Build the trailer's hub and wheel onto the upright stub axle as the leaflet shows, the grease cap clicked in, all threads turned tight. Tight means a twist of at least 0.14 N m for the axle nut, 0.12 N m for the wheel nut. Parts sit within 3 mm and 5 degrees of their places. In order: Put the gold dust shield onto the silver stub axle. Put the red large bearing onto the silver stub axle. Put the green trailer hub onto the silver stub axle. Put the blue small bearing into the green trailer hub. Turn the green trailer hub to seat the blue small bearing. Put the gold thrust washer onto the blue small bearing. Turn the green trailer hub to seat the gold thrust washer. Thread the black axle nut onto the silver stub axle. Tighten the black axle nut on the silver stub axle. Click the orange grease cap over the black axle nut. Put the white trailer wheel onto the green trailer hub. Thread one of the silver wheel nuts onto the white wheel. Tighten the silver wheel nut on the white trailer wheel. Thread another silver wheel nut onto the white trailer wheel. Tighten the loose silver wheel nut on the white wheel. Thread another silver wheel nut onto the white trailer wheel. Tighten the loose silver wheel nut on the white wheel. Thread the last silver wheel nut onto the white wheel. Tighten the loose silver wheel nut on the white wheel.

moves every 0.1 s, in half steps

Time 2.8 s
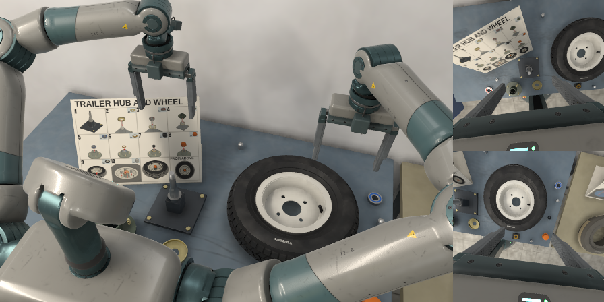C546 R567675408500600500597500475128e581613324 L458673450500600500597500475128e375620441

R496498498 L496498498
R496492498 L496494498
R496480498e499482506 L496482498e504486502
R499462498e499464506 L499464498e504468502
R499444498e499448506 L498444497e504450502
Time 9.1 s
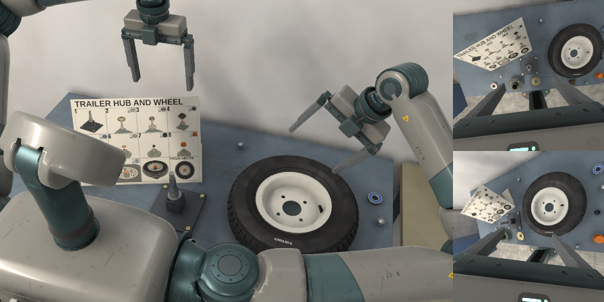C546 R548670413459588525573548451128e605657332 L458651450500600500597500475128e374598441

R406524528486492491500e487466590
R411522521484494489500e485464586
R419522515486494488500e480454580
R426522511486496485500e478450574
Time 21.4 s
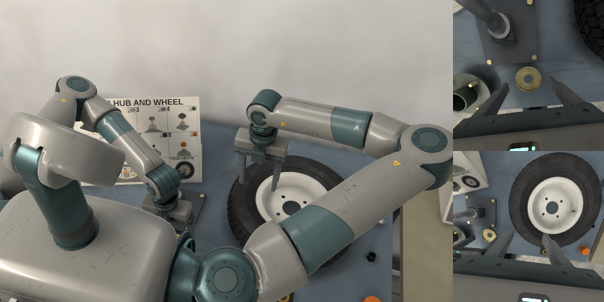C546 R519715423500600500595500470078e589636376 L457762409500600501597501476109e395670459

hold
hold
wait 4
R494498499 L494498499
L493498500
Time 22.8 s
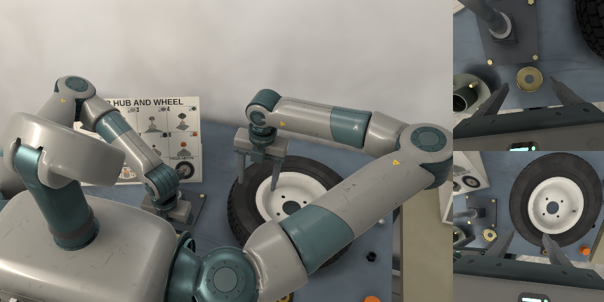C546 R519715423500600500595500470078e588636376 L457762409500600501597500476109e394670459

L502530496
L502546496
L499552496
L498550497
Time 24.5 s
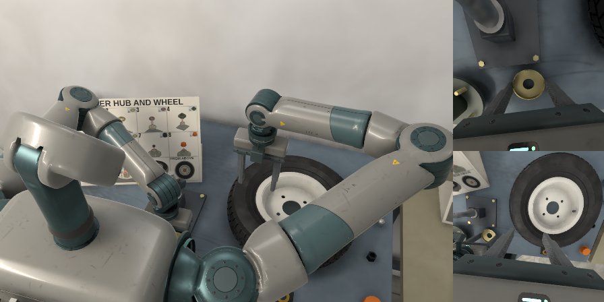C546 R519715423500600500595500470078e588636376 L457771409500600501597500476084e394678458

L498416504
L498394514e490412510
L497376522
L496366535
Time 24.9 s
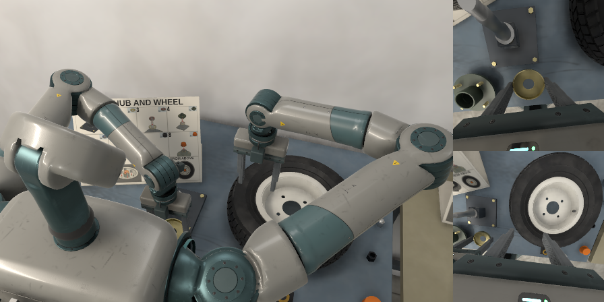C546 R519715423500600500595500470078e588637376 L457754411500600501597500476084e393666460

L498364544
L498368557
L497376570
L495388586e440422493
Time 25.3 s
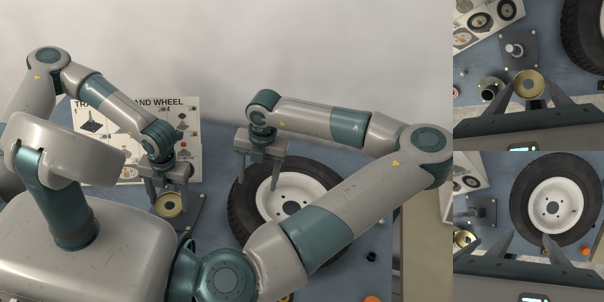C546 R519715423500600500595500470078e588637376 L457735419500600501597500476084e385649460

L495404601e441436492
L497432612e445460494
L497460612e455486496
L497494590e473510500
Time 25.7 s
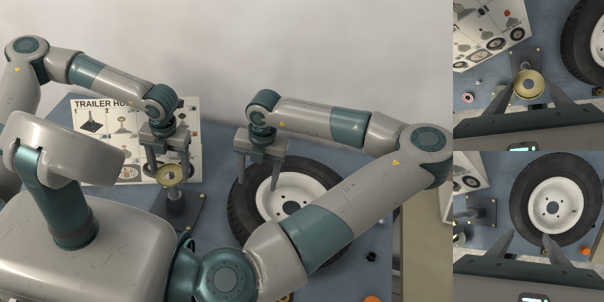C546 R519715423500600500595500470078e588636376 L457722437500600500597500476084e376641459

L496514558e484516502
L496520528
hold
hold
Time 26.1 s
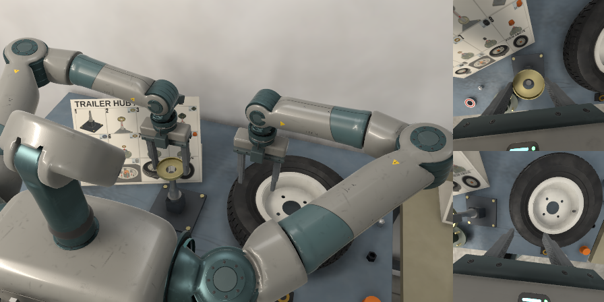C546 R519715423500600500595500470078e588636376 L457725444500600500597500476084e374643459

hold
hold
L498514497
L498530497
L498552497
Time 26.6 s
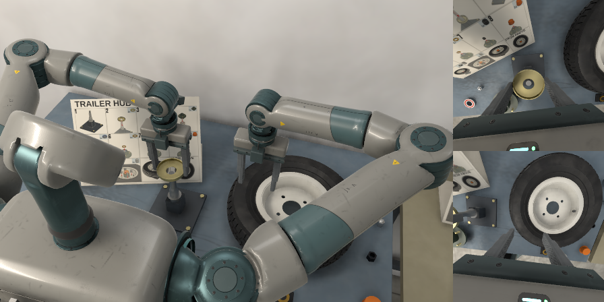C546 R519715423500600500595500470078e588636376 L457726444500600500597500476084e374644459

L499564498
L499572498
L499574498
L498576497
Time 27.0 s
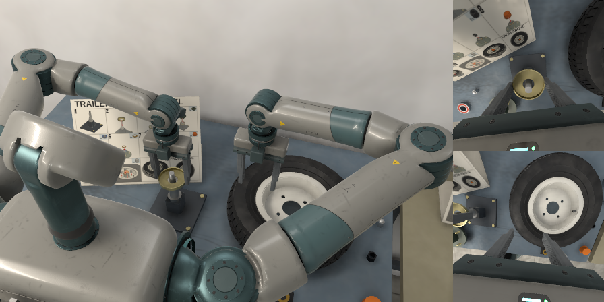C546 R519715423500600500595500470078e588636376 L457738444500600500597500476084e375651460

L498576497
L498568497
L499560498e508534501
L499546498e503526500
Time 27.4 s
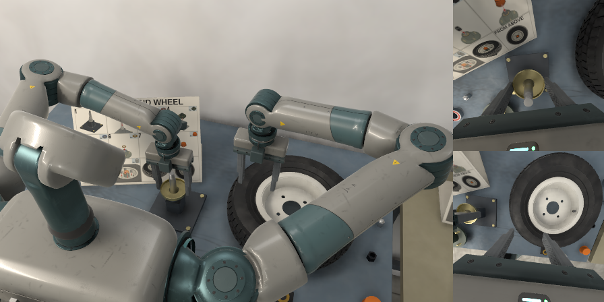C546 R519715423500600500595500470078e588636376 L457750444500600500597500476084e377659460

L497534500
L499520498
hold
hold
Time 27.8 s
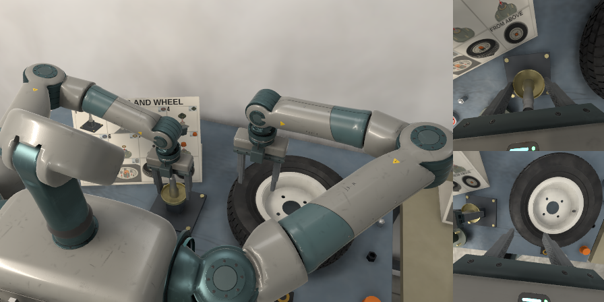C546 R519715423500600500595500470078e588636376 L457754444500600500597500476084e377662460

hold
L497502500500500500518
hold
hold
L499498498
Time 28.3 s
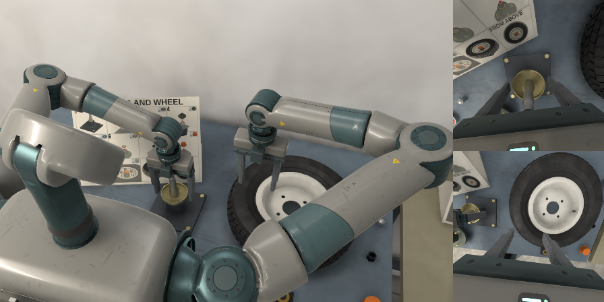C546 R519715423500600500595500470078e588636376 L457755444500600500597500476102e377662460

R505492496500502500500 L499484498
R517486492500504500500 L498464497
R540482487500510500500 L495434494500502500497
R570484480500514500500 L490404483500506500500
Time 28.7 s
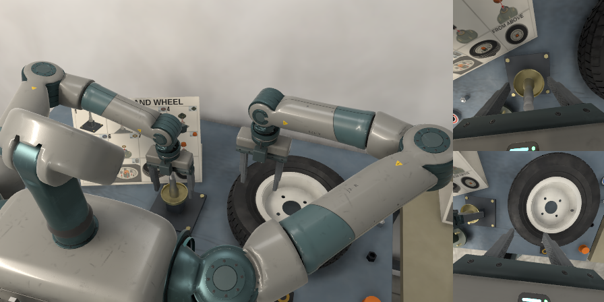C546 R521714423500600500595500468078e590636374 L456750444500600501597500476102e377659460

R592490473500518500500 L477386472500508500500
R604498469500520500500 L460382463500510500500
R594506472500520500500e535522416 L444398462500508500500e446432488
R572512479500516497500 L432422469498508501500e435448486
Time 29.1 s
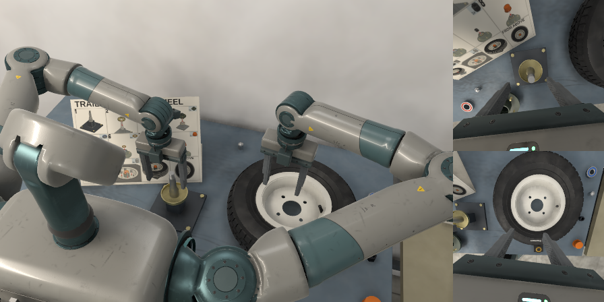C546 R535713419499600500592501460078e597640359 L453734440500600501596500471099e370648459

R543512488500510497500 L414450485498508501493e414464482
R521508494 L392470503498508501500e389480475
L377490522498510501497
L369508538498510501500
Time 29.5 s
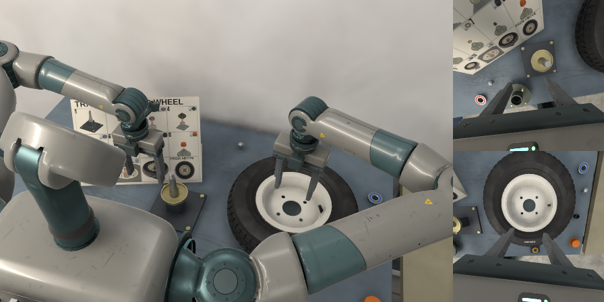C546 R543715417500600500589500454078e599641354 L436726439501600501594500466089e354643455

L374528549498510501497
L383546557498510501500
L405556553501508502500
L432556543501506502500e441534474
